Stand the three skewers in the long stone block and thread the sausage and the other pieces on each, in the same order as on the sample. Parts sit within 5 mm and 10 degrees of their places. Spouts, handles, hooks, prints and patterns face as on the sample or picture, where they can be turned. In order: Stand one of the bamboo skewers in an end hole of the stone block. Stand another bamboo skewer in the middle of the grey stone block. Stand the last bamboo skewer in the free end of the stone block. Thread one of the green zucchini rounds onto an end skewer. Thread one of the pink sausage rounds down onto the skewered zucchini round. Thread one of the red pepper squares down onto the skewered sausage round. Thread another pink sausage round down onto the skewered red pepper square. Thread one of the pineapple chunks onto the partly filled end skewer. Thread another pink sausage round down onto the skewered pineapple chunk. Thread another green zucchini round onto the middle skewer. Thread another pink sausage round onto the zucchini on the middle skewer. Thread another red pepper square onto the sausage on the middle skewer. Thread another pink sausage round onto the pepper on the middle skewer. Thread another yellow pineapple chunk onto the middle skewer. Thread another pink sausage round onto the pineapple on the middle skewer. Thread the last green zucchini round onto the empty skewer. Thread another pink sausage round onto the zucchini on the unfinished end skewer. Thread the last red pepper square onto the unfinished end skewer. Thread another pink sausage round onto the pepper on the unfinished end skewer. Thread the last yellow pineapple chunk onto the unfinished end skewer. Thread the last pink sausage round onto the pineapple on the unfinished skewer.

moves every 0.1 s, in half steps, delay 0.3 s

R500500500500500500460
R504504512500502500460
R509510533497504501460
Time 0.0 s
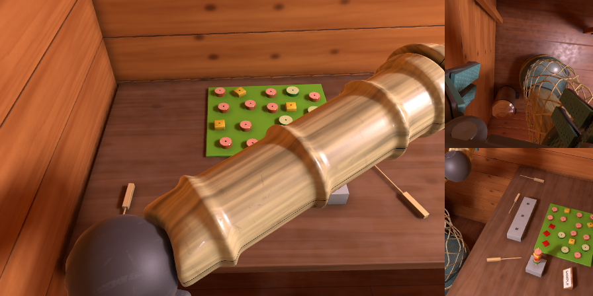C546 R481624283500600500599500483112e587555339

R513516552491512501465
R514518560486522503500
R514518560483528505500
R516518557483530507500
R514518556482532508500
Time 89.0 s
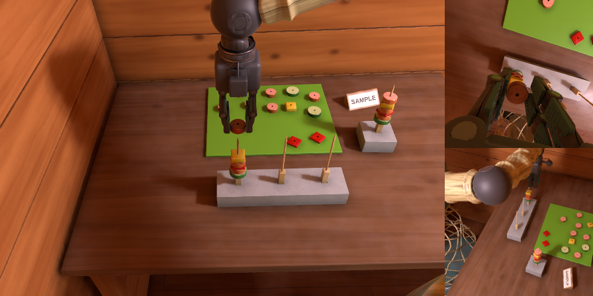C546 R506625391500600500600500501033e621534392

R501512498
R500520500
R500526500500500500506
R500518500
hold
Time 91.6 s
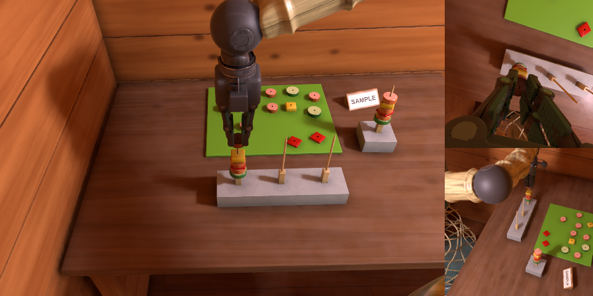C546 R505631386500600500600500501016e619535393

R500516500
hold
hold
R499502502
R500494506500500500533
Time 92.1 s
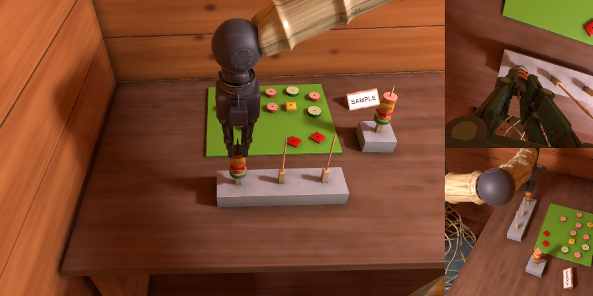C546 R505637386500600500600500501016e618538395

R501490528
R501490551
R509496569
R518504579
R531512586
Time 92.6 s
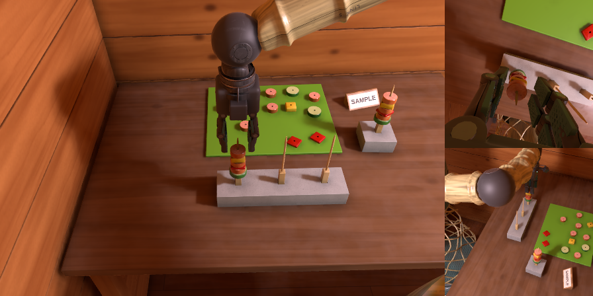C546 R505635393500600500600500501049e619538395

R540518589
R544520590
R547524589
R547524589
R545522588
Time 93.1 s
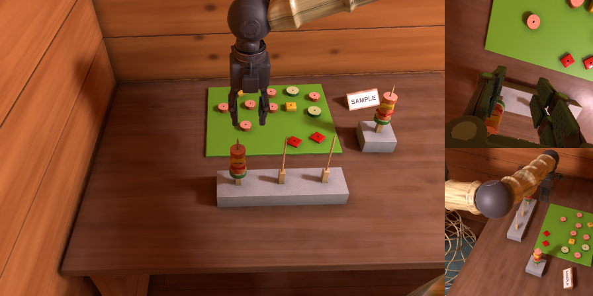C546 R514639416500600500600500501049e627545396

R547524589
R547526589
R547524589
R547524589
R545524587
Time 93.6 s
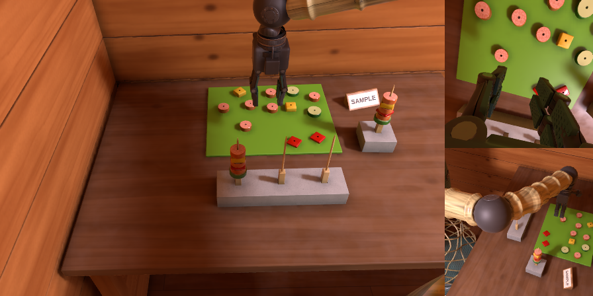C546 R528646441500600500600500501049e634552397

R545524587
R545524588
R543524588
R539526580
R533524567
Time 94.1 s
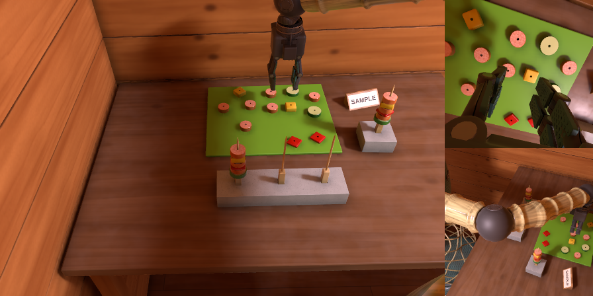C546 R541653466500600499600500501049e634561399

R522522546
R513520524
R503510510
hold
hold
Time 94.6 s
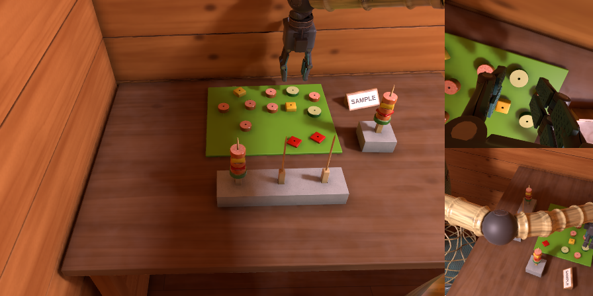C546 R549660482500600500600500501049e631568401

R499500497
hold
hold
R499518497
R499536497
R499546497
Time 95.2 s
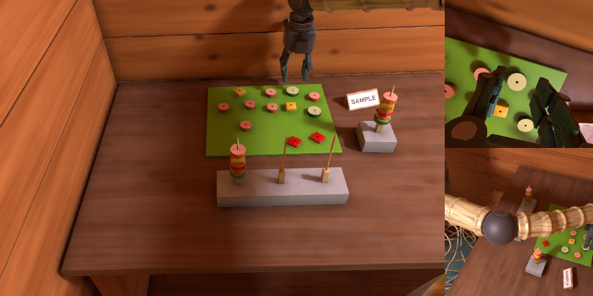C546 R549661482500600500600500501049e631568401

R498544499
R498534499
R498522499
R498508499
hold
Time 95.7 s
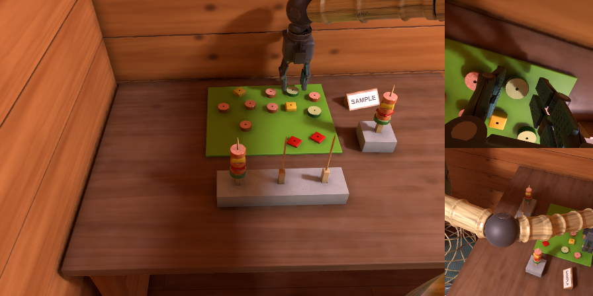C546 R549671482500600500600500501049e630573402

R500498500500500500490
hold
hold
hold
R499496497
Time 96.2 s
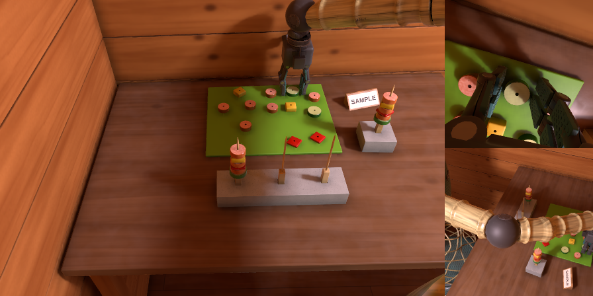C546 R549673482500600500600500501043e630574402

R499478497
R498458493
R495444473
R489442449
R485444431
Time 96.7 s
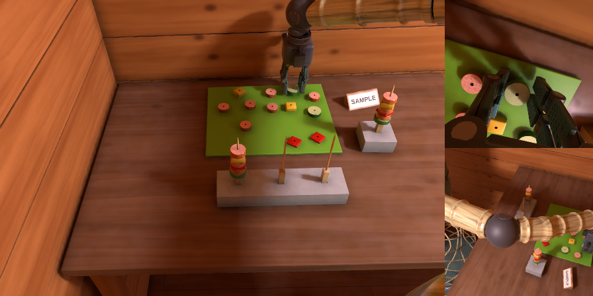C546 R549668482500600500600500501039e631571402

R482448419
R481452412
R480454408
R480456408
R482456408
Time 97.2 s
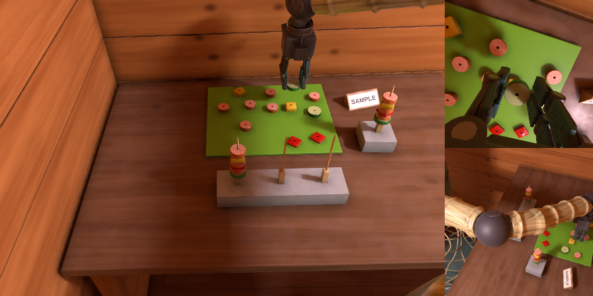C546 R545654463500600501600500501039e640560397

R480458408
R480460408
R480460408
R480460408
R478460407
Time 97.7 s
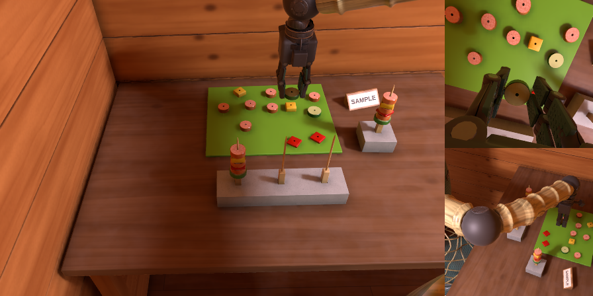C546 R540642438500600501600500501039e647550393

R478460407
R479462405
R480464408
R482468415
R483474424
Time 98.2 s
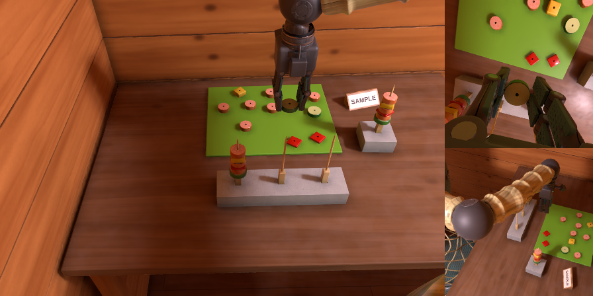C546 R534631412500600501600500501039e648542389

R486486444
R490496462
R496500482
hold
hold
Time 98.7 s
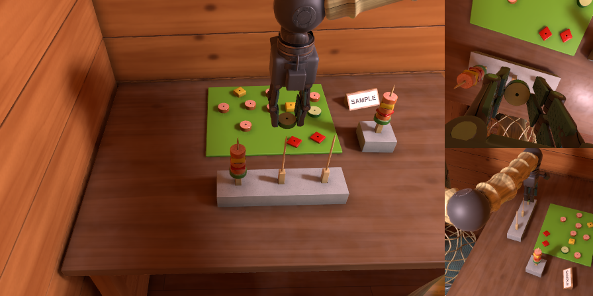C546 R531625395500600501600500501039e646536387

hold
R499502485
R498502471
R497502473
R499504480
R499508491
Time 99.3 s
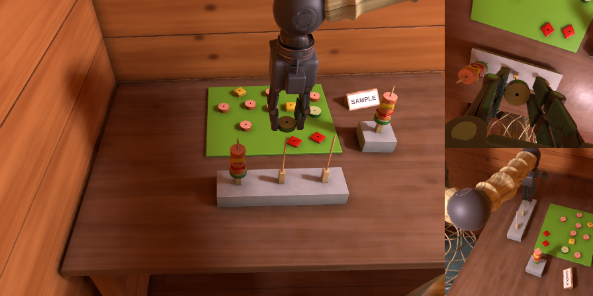C546 R531626392500600500600500501039e646535387

R499512497
R500520500
R500526500500500500506
R498518499
hold
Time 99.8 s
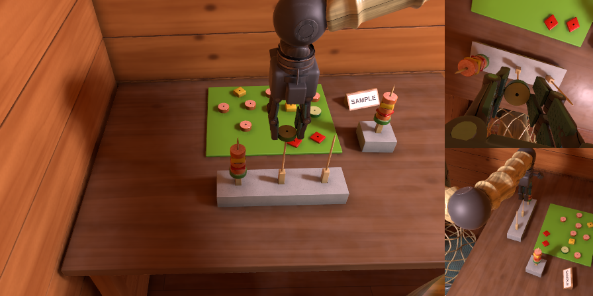C546 R530628389500600500600500501039e645536387

hold
R501494496
R501474492
R499458485
R498470487
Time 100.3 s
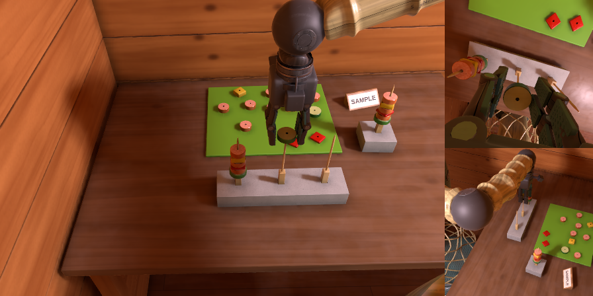C546 R530631389500600500600500501045e645537388

hold
R499502502
R499502502500500500471
hold
hold
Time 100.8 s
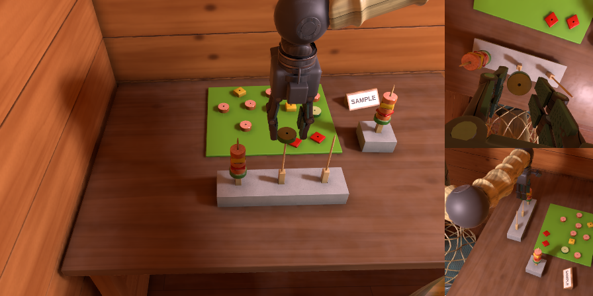C546 R530625386500600500600500501045e646534386

hold
hold
hold
hold
R500528500
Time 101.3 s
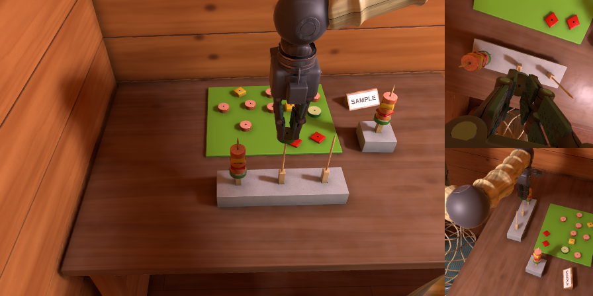C546 R530625387500600500600500501016e646534386

R500558500
R500580500e486538521
R500594500e482546526
R502594501e481544523
R502582501
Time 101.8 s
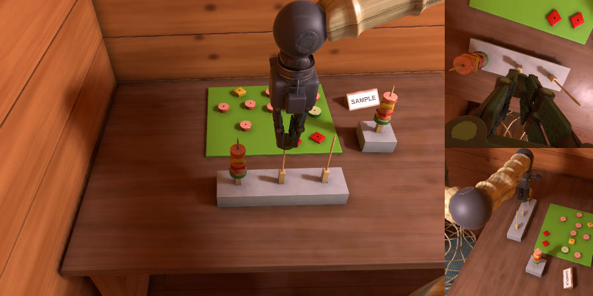C546 R530635386500600500600500501016e644538389

R500562500
R500540500
hold
R500508500
hold
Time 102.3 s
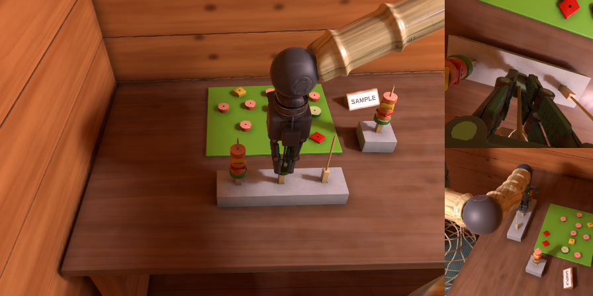C546 R530653386500600500600500501016e640546393

hold
R501498503
R501490509500500500527
R499478527
R496470547
R492476563
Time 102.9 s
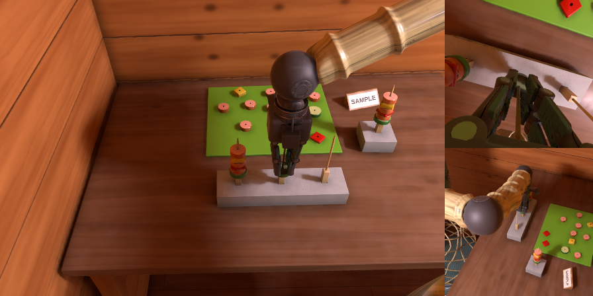C546 R531652387500600500600500501017e641546393

R487486576
R476500585
R467512592
R460520594
R460524594
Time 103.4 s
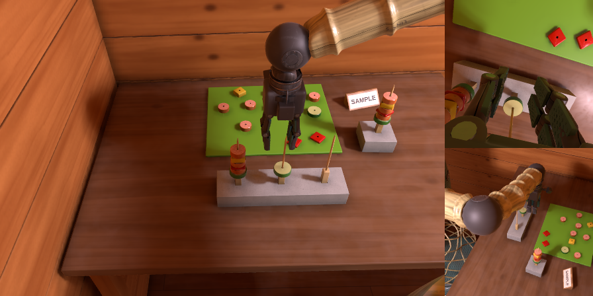C546 R527647406500600500600500501043e639546394

R460526594
R461526590
R464526583
R468524571
R477524547
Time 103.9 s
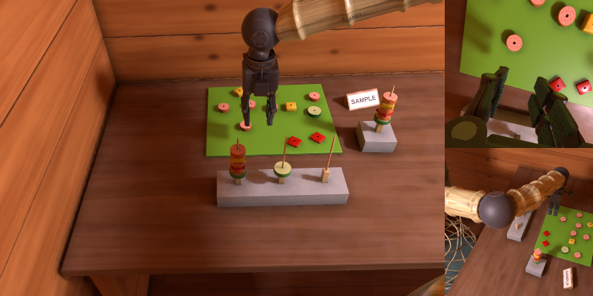C546 R517654432500600499600500501043e624554399

R487522525
R494512511
R499504502
hold
hold
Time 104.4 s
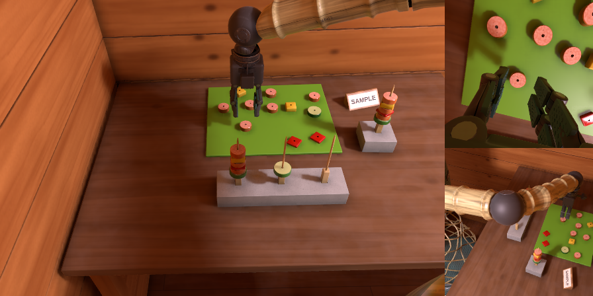C546 R512660444500600500600500501043e616559402

R500518500
R500538500
R500550500
R500546500
R501536498
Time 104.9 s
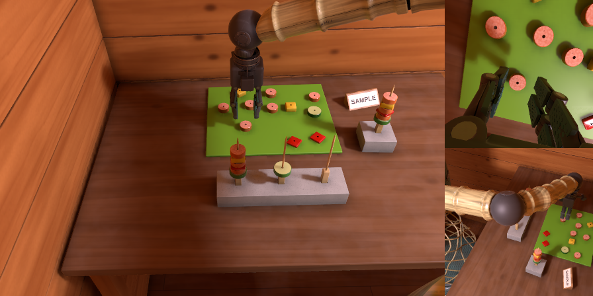C546 R512664444500600500600500501043e616562402

R499522497
R498510499
hold
hold
R500498500500500500489
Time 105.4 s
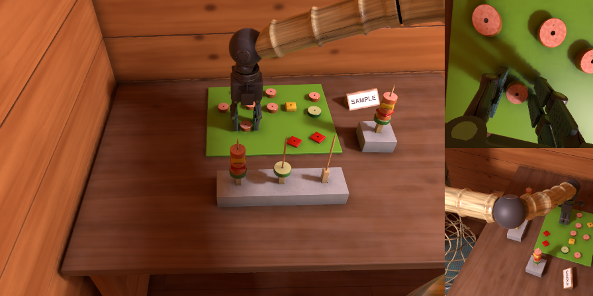C546 R512673444500600500600500501043e614566403

hold
hold
hold
R499496497
R499478497
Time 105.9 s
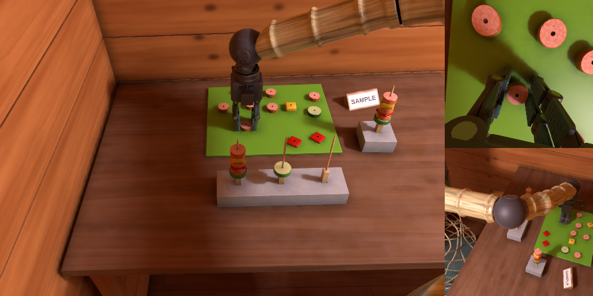C546 R512673444500600500600500501033e614566403

R502456494
R508436477
R516426457
R522424440
R525428430
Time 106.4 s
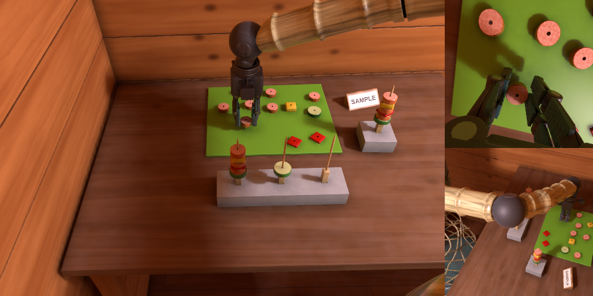C546 R513664442500600500600500501033e617561402

R527432425
R528434423
R528436423
R528438421
R529440419e542470477
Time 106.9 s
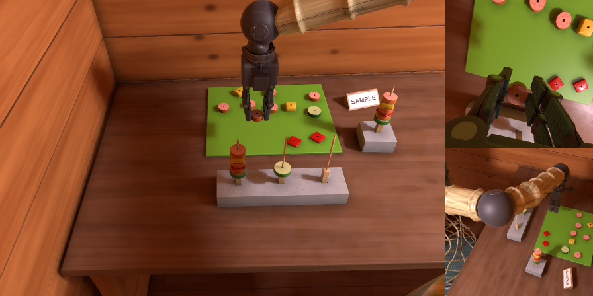C546 R520645423499600501600501501033e630547396

R528440421e542472477
R526448427
R524460432
R517476447
R511490464
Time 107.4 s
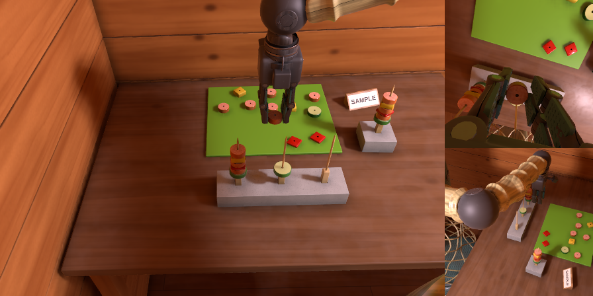C546 R527628402499600501600501501033e643538389

R507500481
R502502494
hold
hold
R498500489
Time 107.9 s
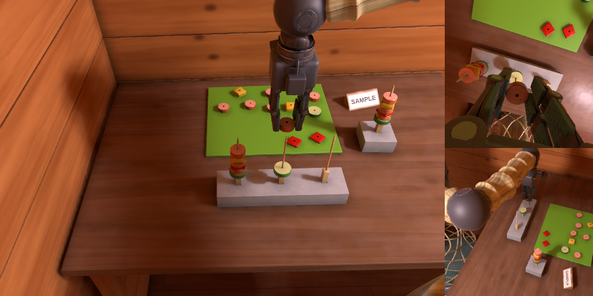C546 R531625393500600500600500501033e647536387

R497502478
R497502478
R499504485
R498506493
R499512497
R501520498
